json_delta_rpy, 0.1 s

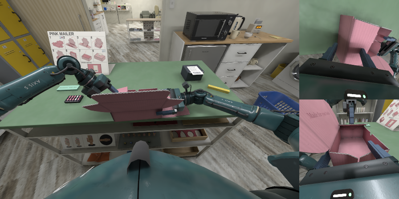R 445 -68 924, 1 99 -12, 98 2 20, 110. L 461 145 946, 1 -51 -86, 2 -86 51, 70. Base. Head -4 45. Camera 108 -6 1288, 70 -5 -71, -7 -100 0

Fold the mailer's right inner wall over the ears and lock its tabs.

{"left": {"position": {"x": -0.6, "y": -1.1, "z": -1.2}, "rotation": {"roll": 1.6, "pitch": 2.5, "yaw": -0.9}}}
